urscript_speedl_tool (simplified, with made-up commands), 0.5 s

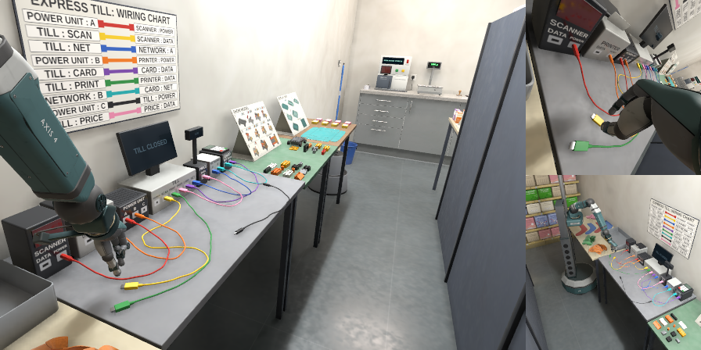R -300 463 603, 13 99 -1, -14 3 99, 9, tips 15 30 124, 15 64 125, 7 43 74. Base. Camera 1343, 2 36 93, 100 -5 0

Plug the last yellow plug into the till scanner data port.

speedl(in_tool([-0.005, 0.032, 0.036, -0.04, 0.00, 0.03]), a=5)
rq_move(216)
set_thumb([0.000, 0.000, 0.000])
set_index([0.000, 0.000, 0.000])
set_middle([0.000, 0.000, 0.000])
set_base([0.000, 0.000, 0.000])
